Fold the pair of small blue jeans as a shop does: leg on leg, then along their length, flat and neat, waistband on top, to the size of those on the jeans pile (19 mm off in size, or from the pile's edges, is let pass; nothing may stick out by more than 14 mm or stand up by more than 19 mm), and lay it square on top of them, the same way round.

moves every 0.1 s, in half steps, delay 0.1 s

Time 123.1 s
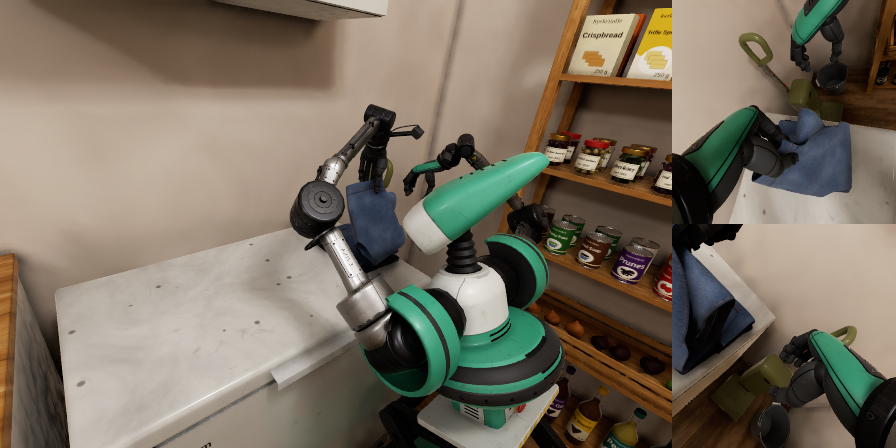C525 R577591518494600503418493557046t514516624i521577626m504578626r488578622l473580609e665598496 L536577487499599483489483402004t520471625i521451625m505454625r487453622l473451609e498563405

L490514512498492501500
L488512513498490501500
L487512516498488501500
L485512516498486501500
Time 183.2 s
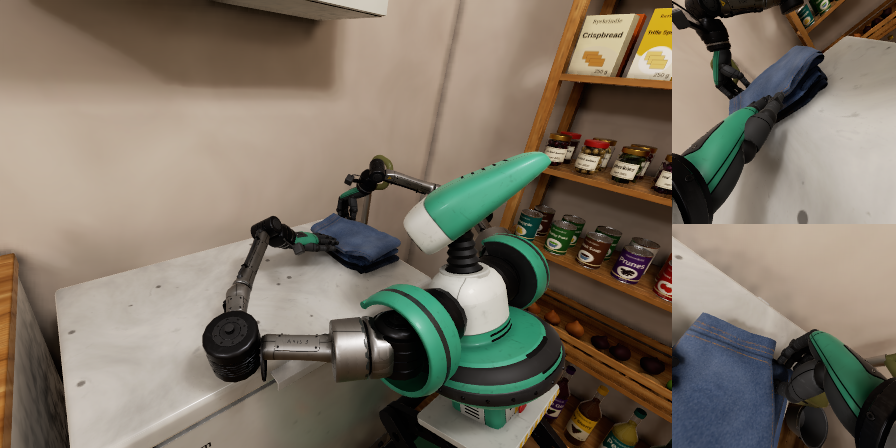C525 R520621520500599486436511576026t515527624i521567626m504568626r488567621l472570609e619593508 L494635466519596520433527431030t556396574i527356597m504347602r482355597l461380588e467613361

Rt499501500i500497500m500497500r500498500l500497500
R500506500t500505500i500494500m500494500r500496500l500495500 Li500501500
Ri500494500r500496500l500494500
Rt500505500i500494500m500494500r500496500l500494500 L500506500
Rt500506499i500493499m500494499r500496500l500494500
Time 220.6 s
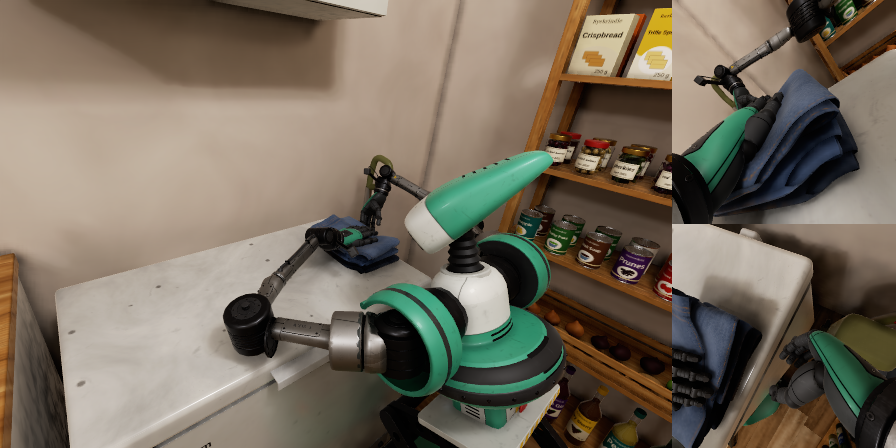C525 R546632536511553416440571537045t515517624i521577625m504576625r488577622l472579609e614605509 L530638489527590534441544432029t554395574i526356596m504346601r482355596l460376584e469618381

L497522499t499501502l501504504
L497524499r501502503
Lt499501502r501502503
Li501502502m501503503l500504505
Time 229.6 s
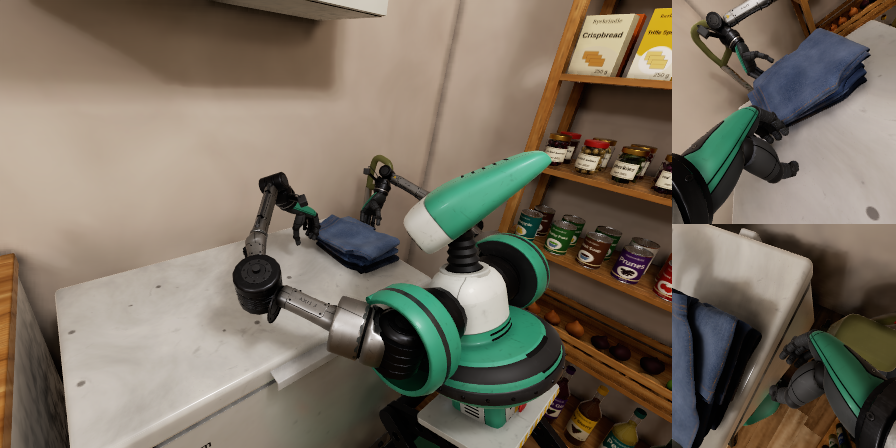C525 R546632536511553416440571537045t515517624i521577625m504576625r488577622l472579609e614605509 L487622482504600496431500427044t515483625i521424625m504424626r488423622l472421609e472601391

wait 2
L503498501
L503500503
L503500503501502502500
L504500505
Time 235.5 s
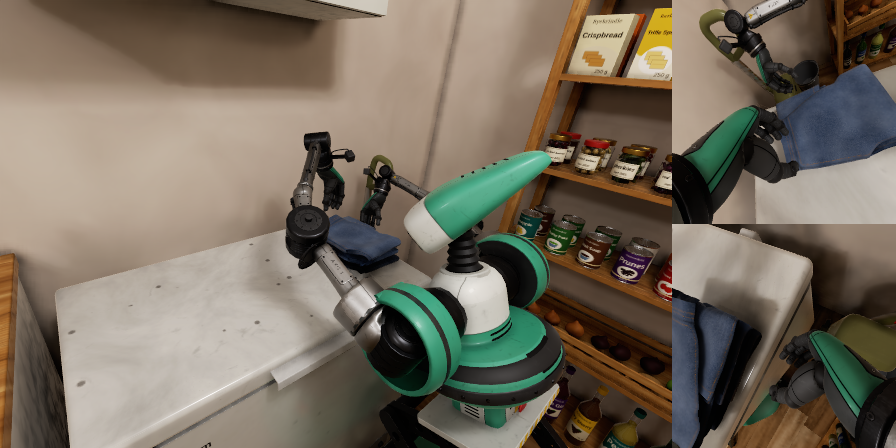C525 R546632536511553416440571537045t515517624i521577625m504576625r488577622l472579609e614605509 L506600500493597478447478418044t515483625i521424625m504424625r488423622l472421609e497581418

L514526520491512505500
Re500498500 L513526519493510505500e545498530
L512524515493510505500e543498524
L509518512495508504500e538500522
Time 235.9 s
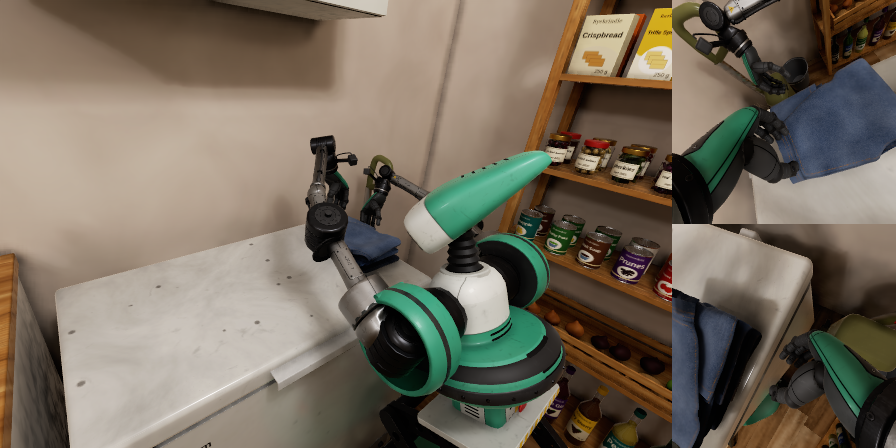C525 R546632536511553416440571537045t515517624i521577625m504576625r488577622l472579609e614605509 L509606505487595473441471425044t515483625i521424625m504424625r488423622l472421609e507582425

L505510507
hold
hold
hold
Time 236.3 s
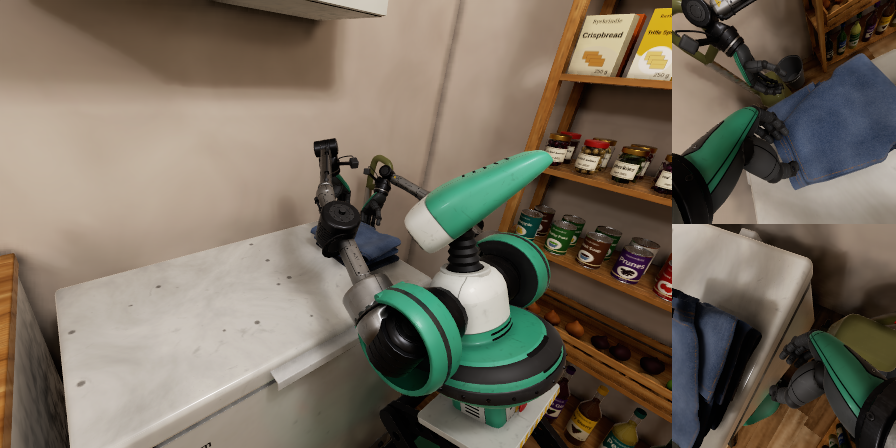C525 R546632536511553416440571537045t515517624i521577625m504576625r488577622l472579609e614604509 L509608506485595471439469427044t515483625i521424625m504424625r488423622l472421609e510582427

hold
hold
L502502499
L502508499
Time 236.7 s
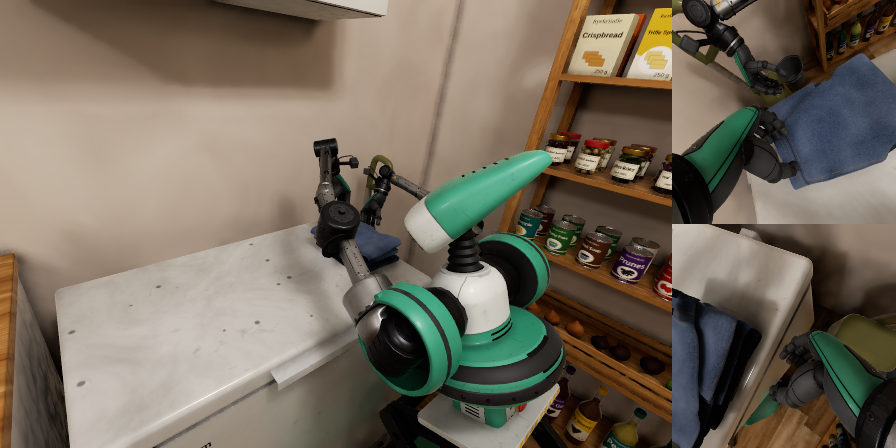C525 R546632536511553416440571537045t515517624i521577625m504576625r488577622l472579609e614604509 L509608506485595472440469427044t515483625i521424625m504424625r488423622l472421609e510582427

L500510500
L499510498
L499510498
L499512498
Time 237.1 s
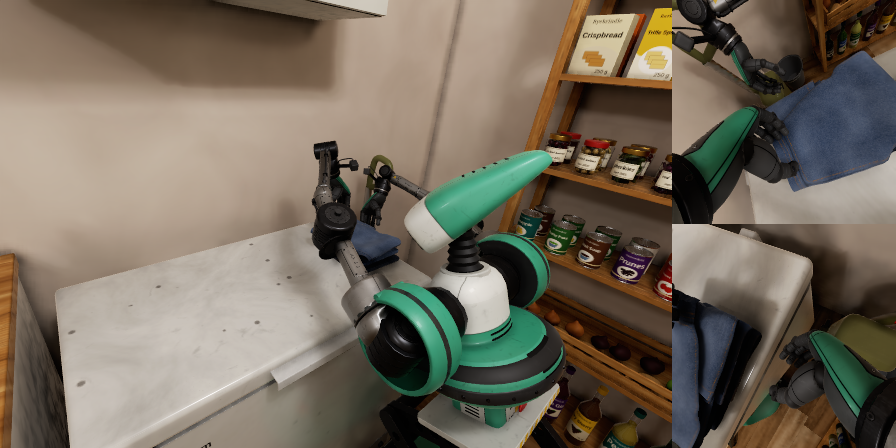C525 R546632536511553416440571537045t515517624i521577625m504576625r488577622l472579609e614604509 L509610506485595472440469427044t515483625i521424625m504424625r488423622l472421609e507583426

L500512500
L500512500
L500510500
L500510500
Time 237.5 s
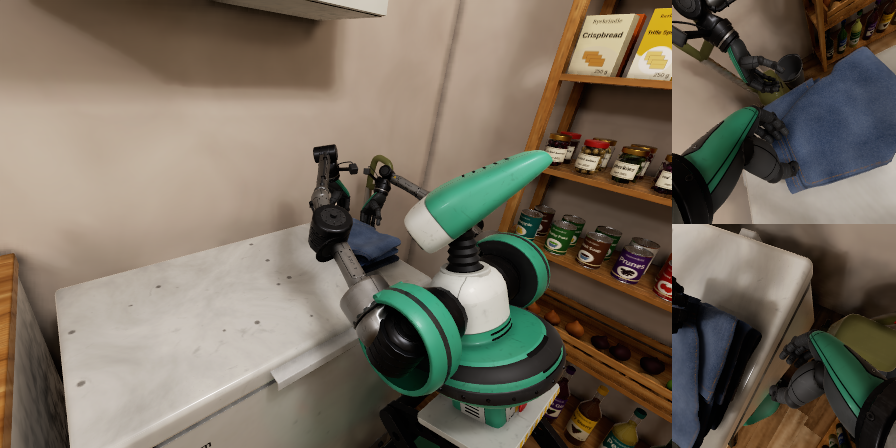C525 R546632536511553416440571537045t515517624i521577625m504576625r488577622l472579609e614604509 L509613506486595472440469427044t515483625i521424625m504424625r488423622l472421609e505584425

L502510499
L501512497
L499512498
L500512500
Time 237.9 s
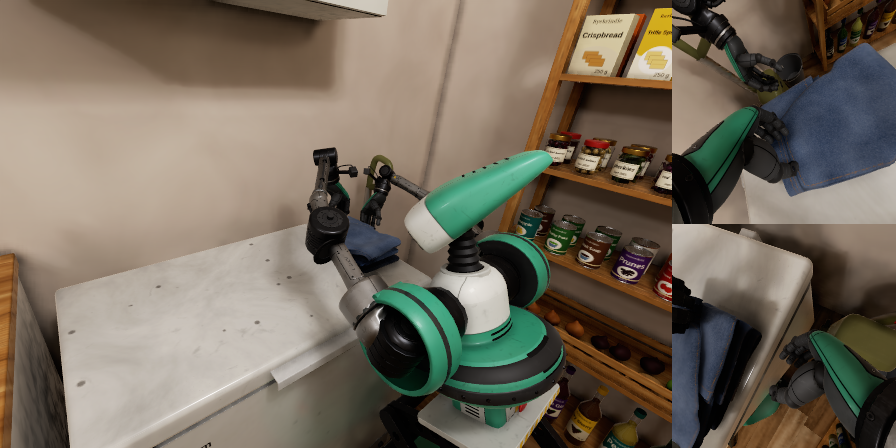C525 R546632536511553416440571537045t515517624i521577625m504576625r488577622l472579609e614604509 L509615506485595472440469427044t515483625i521424625m504424625r488423622l472421609e504586425

L500512500
L500514500
L499516498
L500500500500500500500
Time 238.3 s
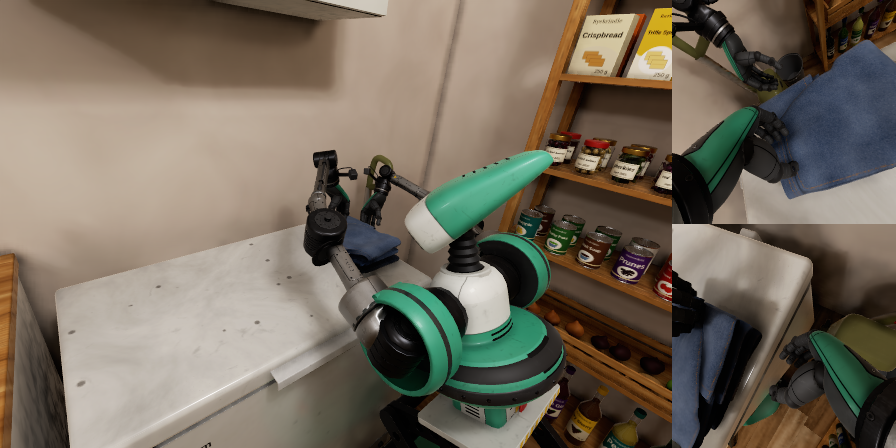C525 R546632536511553416440571537045t515517624i521577625m504576625r488577622l472579609e614604509 L509617506486595472440470426042t515483625i521425625m504425624r488424621l472421609e502587424

Li500498501m500497502
hold
Li500498501
L499502498m499497501
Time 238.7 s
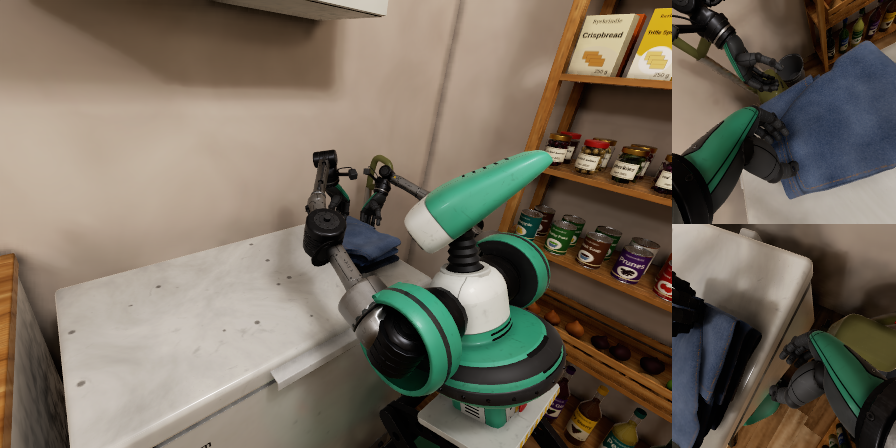C525 R546632536511553416440571537045t515517624i521577625m504576625r488577622l472579609e614604509 L509616506486595473440470426043t515483625i521425626m504425625r488424621l472421609e503586424

Li500498500
Lm499497501
L499506498i500498500
L499510498m500497501
hold
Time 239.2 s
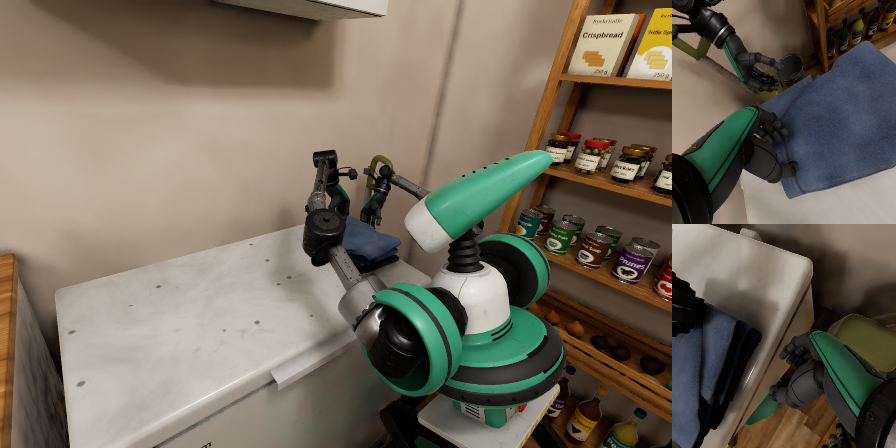C525 R546632536511553416440571537045t515517624i521577625m504576625r488577622l472579609e614604509 L509616506486595473440470426043t515483625i521424626m504424625r488423622l472421609e502587424

L500510500m500496502
L498512501i500497500
L497512499
L499512498496500501500
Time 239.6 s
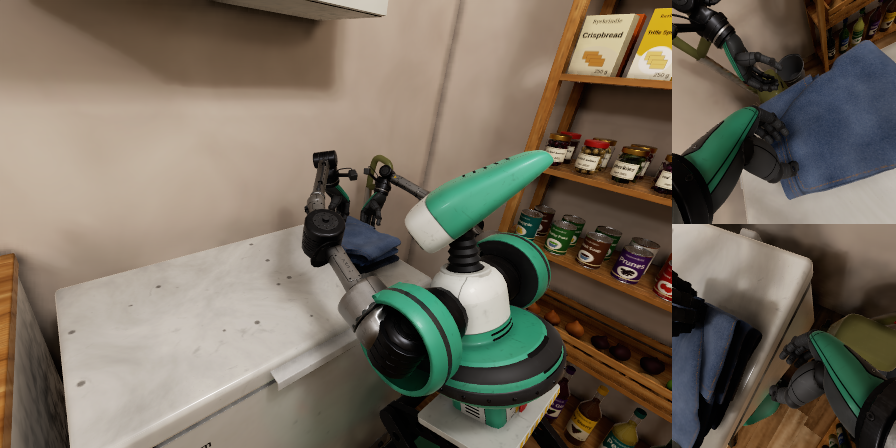C525 R546632536511553416440571537045t515517624i521577625m504576625r488577622l472579609e614604509 L509617506486595473440470426043t515483625i521424625m504425625r488424622l472421609e502587424

L497514499i500497500m500495502
hold
L497514499
Li500496500m500494501r500499500
hold
L497516499
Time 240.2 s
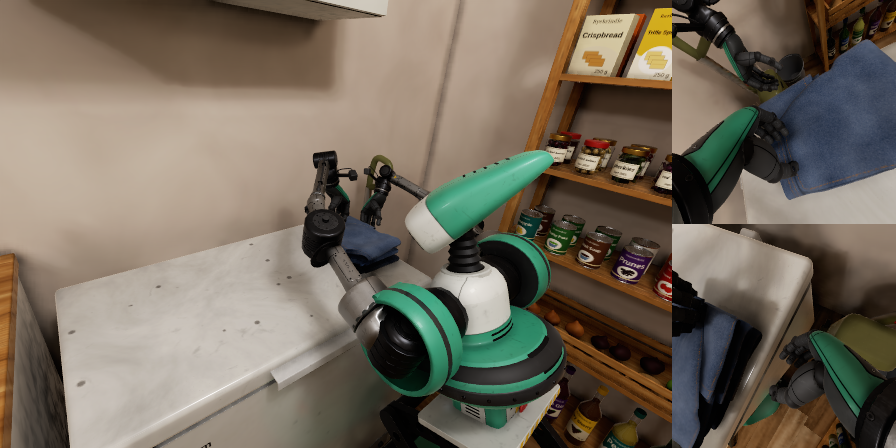C525 R546632536511553416440571537045t515517624i521577625m504576625r488577622l472579609e614604509 L509617506486595473440470426043t515483625i521424625m504425624r488423621l472421609e502587424

hold
Li500496501m501493503r499498501
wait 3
Lr500499500
Lm500493503
hold
hold
Lm500492503
hold
Lr500499500
L500514500
Li501496501
hold
L497516499m500491503
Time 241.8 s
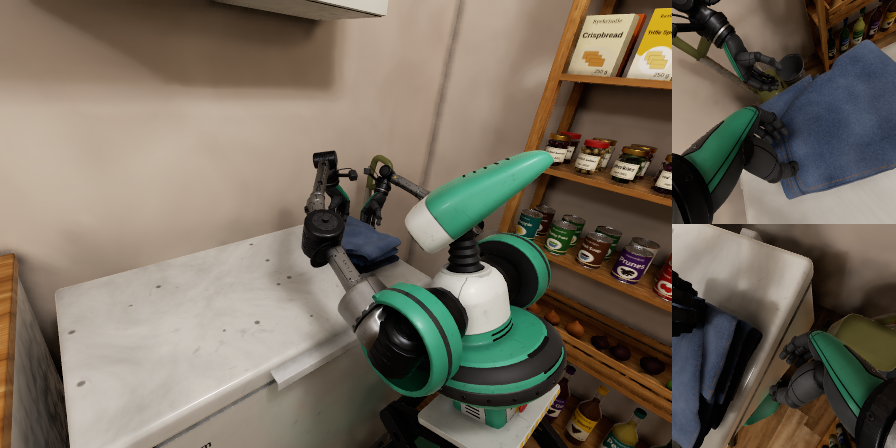C525 R546632536511553416440571537045t515517624i521577625m504576625r488577622l472579609e614604509 L509617506486595473440470426044t515483625i521424626m504424625r487423622l472421609e502587424

hold
hold
L499500503500500500500
L500496500498502501500i500496500
L499496498494502502500
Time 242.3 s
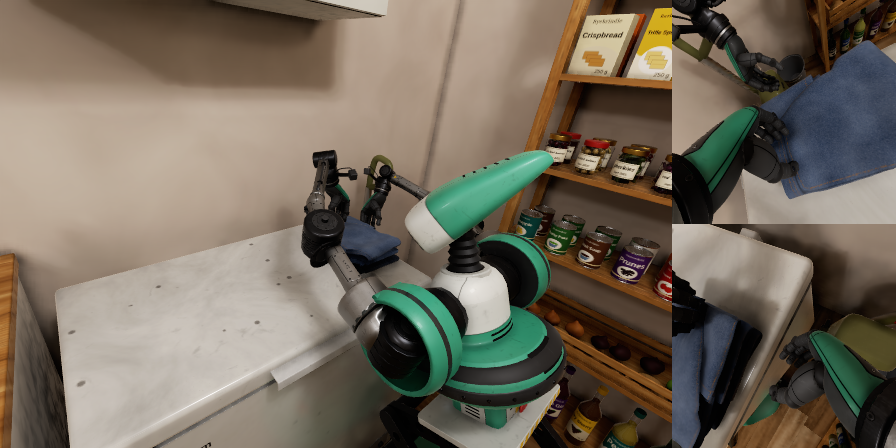C525 R546632536511553416440571537045t515517624i521577625m504576625r488577622l472579609e614605509 L509616506486596474439471426046t515483625i522422626m504422627r487422622l472421609e502587424

L502486499r500501500
L502474499m500495501
L499468498500500500500i500501500m500497500
L498466494502498499500i500503500m500500499
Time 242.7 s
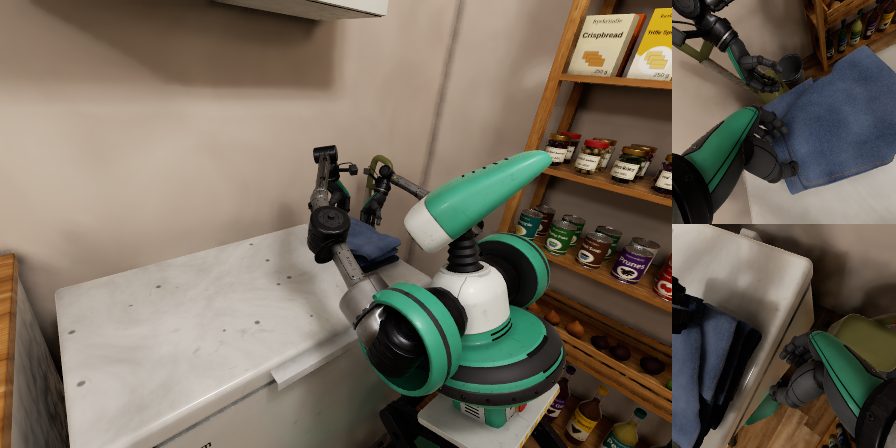C525 R546632536511553416440571537045t515517624i521577625m504576625r488577622l472579609e614604509 L509611506485595472439469427049t515483625i521420626m504417628r487423622l472421609e506584425

L493468486506494498500m500503498
L484470474507488495500m500506498
L478472463511480494500
L475472456514476493500e417494426
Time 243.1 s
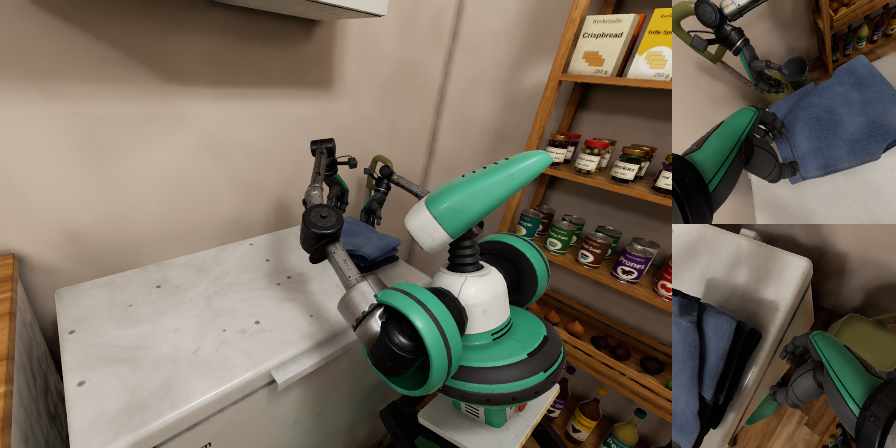C525 R546632536511553416440571537045t515517624i521577625m504576625r488577622l472579609e614604509 L507605501490597476445475420045t515483625i521423626m504422626r487423622l472421609e497582418

L474474454514476493500
L477476455512478493500
L480476458513482495500
L481478460513482495500
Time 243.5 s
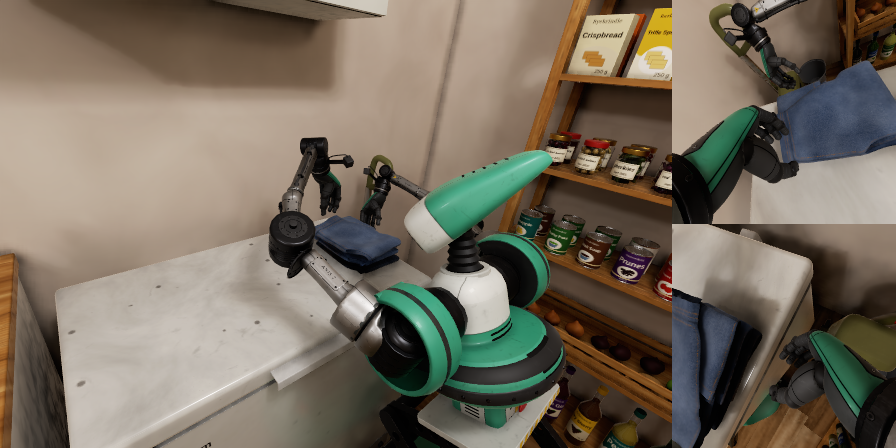C525 R546632536511553416440571537045t515517624i521577625m504576625r488577622l472579609e614604509 L502600493497599485458486411045t515483625i521423626m504423625r487423622l472421609e483582404

L482480462511484496500
L482480464510484498500
L483482466508486499500
L486484469508488499500
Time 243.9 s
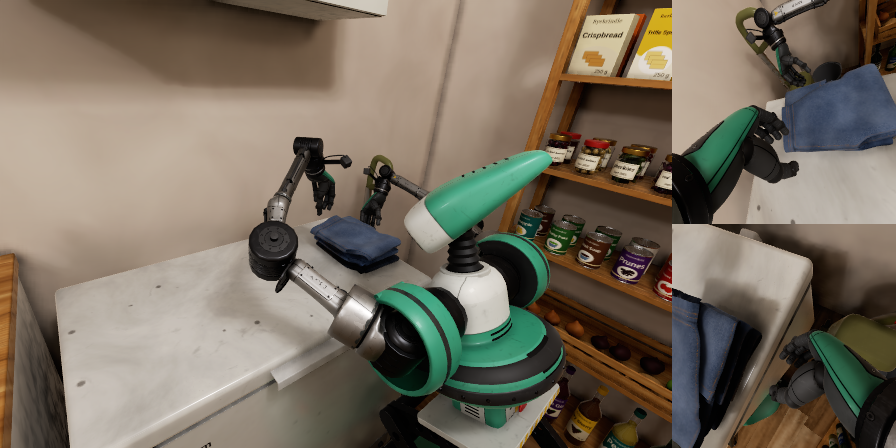C525 R546632536511553416440571537045t515517624i521577625m504576625r488577622l472579609e614604509 L499596485500600493468494405045t515483625i521423626m504423625r487423622l472421609e477583393

L488488473508490499500
L489490476506490500500
hold
L499498496
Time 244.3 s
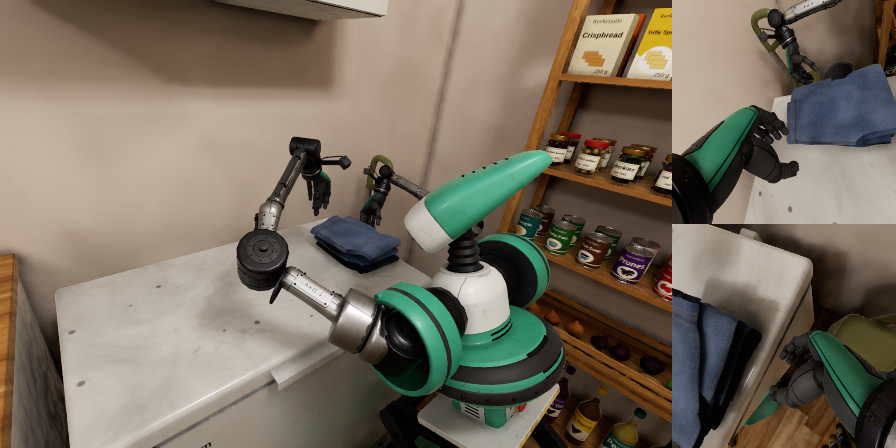C525 R546632536511553416440571537045t515517624i521577625m504576625r488577622l472579609e614604509 L496594481500600498474498403045t515483625i521423626m504423625r487423622l472421609e474583386

L502500499500500500500
hold
hold
R498490501503500503500t500503500i500497500m500497500r500497500l500497500
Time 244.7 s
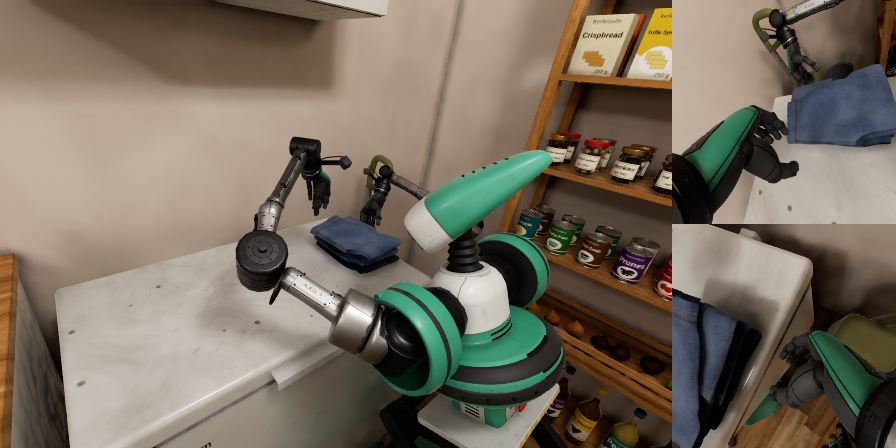C525 R546632536511553416440571537045t515517624i521577625m504576625r488577622l472579609e614604509 L497594481500600498474498403045t515483625i521423626m504423625r487423622l472421609e474583386

R496480501508500504500t500508500i500491500m500492500r500492500l500491500
R496474500512498504500t500505500i500494500m500495500r500494500l500494500 L500500500
R494470500513498506500t500506500m500499500r500495500l500495500
R492470501514498508500t500500501i500498500m500498500
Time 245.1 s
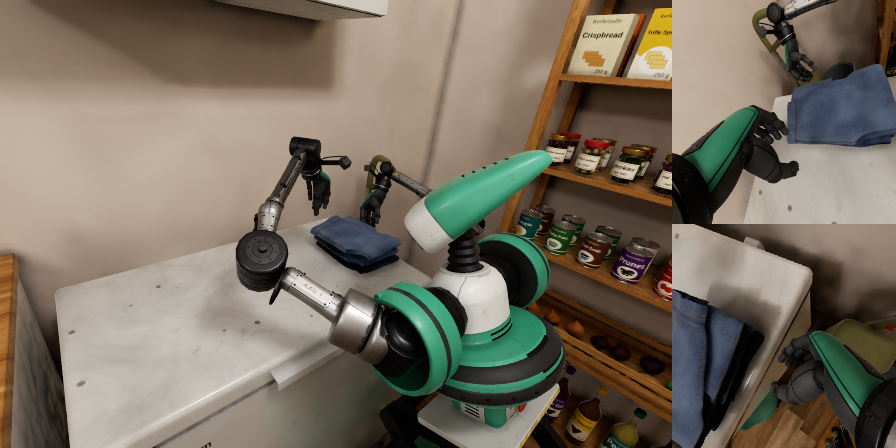C525 R545628536510559420438566541033t515523624i521570625m504571625r488570622l472572609e616602509 L496594481500600498474498403045t515483625i521423626m504423625r487423622l472421609e474583386

R491468499515500507500t500503500i500495500m500495500r500495500l500496500
R490468497517500506500t500504500m500495500r500496500
R489468498519498506500t500503499i500499500m500499500
R487470499519498506500t500511498i500496499m500499500
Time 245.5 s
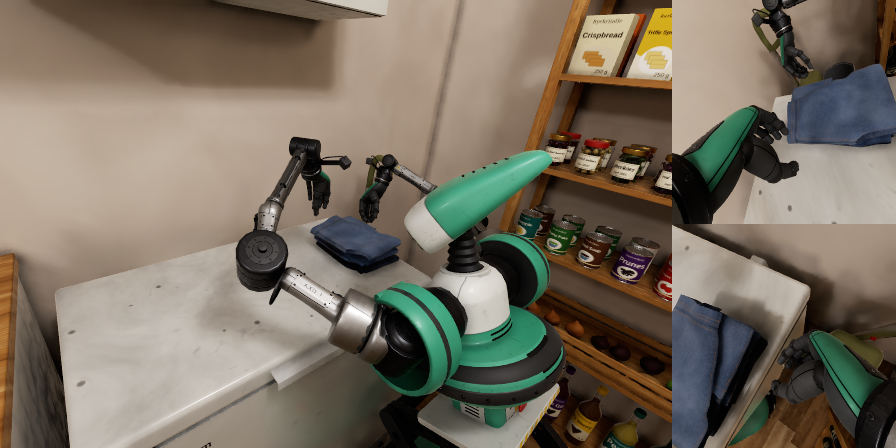C525 R543622536508569428434558548025t515527624i521566625m504567625r488565622l472568609e618599509 L497594481500600498474498403045t515483625i521423626m504423625r487423622l472421609e474583386

R484470497521500505500t500501500i500499500m500498500
R483470496523500504500t500503500i500497500m500499500
R480468492523500504500t501508498i500494499m500496499
R477472489523500504500t500499501i500501500m500499500
